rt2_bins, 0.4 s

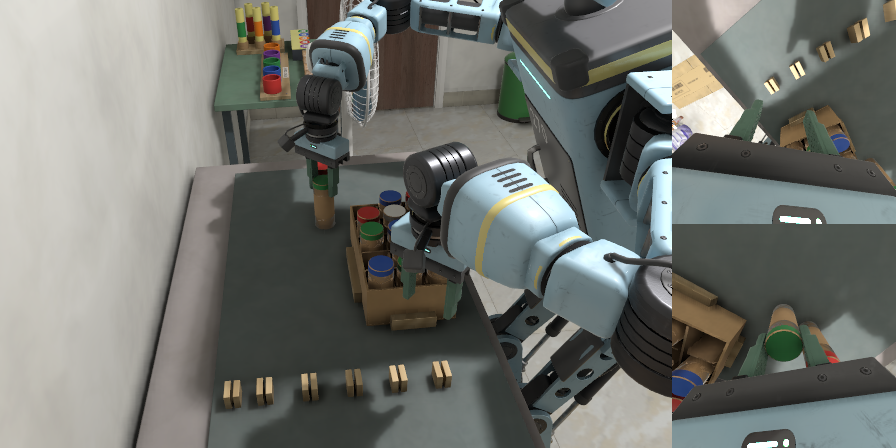R 515 -134 110, 1 0 -100, 76 -65 1, 43. L 354 300 182, 0 0 -100, 77 -64 0, 58. Base. Camera 475 909 752, 1 -81 -58, -100 1 -3

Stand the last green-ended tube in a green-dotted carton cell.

0 128 128 142 128 128 128 167 128 128 128 128 128 128 121 128 128 128
